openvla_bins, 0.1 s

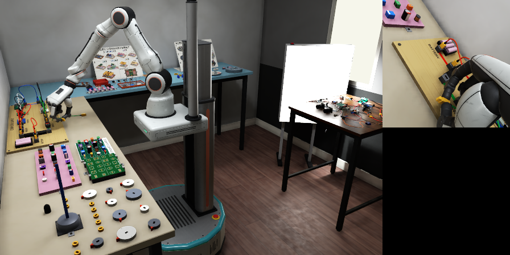R -717 -36 1708, -10 90 42, -61 28 -74, 0, tips 23 53 154, 30 77 156, 9 64 89, -14 60 80, -31 59 72. Base. Camera 1516, -2 -92 -39

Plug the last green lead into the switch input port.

141 128 129 128 115 123 1 128 128 128 128 128 128 128 128 128 128 128 128 128 128 128 128 128 128
